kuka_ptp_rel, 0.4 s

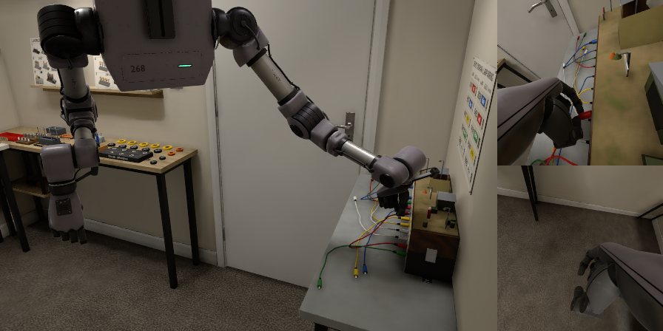R joints -52 1 136 -1 -76 -1, 88 -281 137, -49 -4 -87, 87 1 -49, 10, tips 15 29 108, 22 64 110, 5 43 74, -11 40 66, -27 38 59. L joints 11 34 59 15 -95 151, 332 633 94, 20 8 -98, 95 -27 18, 0, tips 10 -41 108, 22 -55 111, 5 -45 63, -12 -43 56, -28 -40 51. Torso joints 792. Base. Camera 1051 -175 646, -86 36 -35, 40 92 -3

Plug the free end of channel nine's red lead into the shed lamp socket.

R: PTP_REL {A1 0.05, A2 0.07, A3 0.01, A4 0.02, A5 -0.03, A6 0.05}
R: GRIP(10.6)
L: PTP_REL {A1 -0.82, A2 0.72, A3 1.81, A4 0.90, A5 -1.08, A6 0.32}
L: GRIP(0.4)
